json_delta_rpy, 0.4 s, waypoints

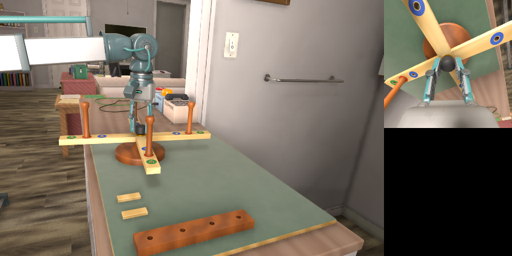R 800 56 102, -1 0 -100, -87 49 0, 31. Camera 623 -685 353, 40 86 -31, 91 -40 7

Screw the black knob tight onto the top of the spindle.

{"arm": {"position": {"x": 0.5, "y": 0.9, "z": -1.0}, "rotation": {"roll": 0.1, "pitch": -0.5, "yaw": -62.6}, "grip": 0.30}}
